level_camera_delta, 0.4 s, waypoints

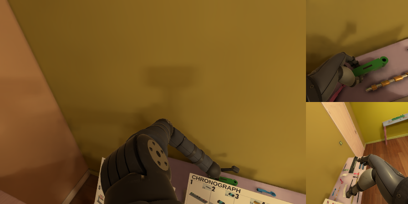R 511 220 -317, 23 51 83, 95 8 -31, 96, tips 15 -12 123, 21 106 124, 4 106 125, -13 107 122, -28 104 102. L 379 771 385, 30 93 -22, -23 -15 -96, 26, tips 15 -26 125, 23 -67 126, 6 -67 126, -10 -40 66, -22 -39 60. Base. Head 77 32. Camera 807, 0 52 85, 100 0 0

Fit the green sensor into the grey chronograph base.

R501500500 L500500500500500499481t503472489i498514495m499514494r500500497l501500497
